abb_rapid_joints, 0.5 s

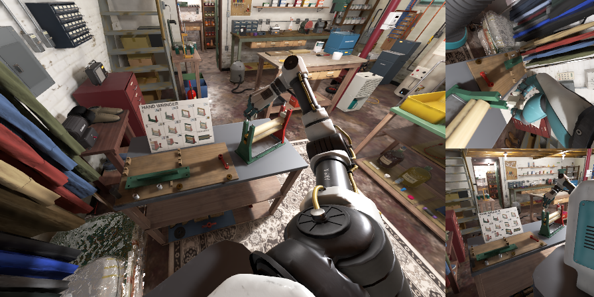R joints 42 63 79 98 -101 -95, 479 -512 299, 47 0 -88, 0 100 0, 30, tips 15 24 124, 24 69 125, 6 69 125, -10 43 56, -22 42 51. Torso joints 346. Base. Head -35 43. Camera 72 -61 674, 57 -41 -71, -57 -82 1
MoveAbsJ [41.8,62.8,78.6,97.7,-101.3,-94.9], vmax, fine, tool0;
g_MoveTo 30.2;
Set_thumb [15.4,24.0,124.2];
Set_index [24.0,69.3,124.9];
Set_middle [6.1,69.0,125.3];
Set_ring [-9.9,43.0,56.4];
Set_little [-21.7,41.5,50.6];
Set_torso [345.6];
Set_base [0.0,0.0,0.0];
Set_head [-34.8,43.5];

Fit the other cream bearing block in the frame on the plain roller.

MoveAbsJ [40.8,62.9,78.7,98.1,-100.7,-95.4], vmax, fine, tool0;
g_MoveTo 15.4;
Set_thumb [16.9,44.7,118.4];
Set_index [22.8,59.1,122.2];
Set_middle [5.5,57.7,121.1];
Set_ring [-10.0,43.2,56.3];
Set_little [-21.0,40.7,51.0];
Set_base [0.1,0.0,0.0];
Set_head [-34.7,43.5];
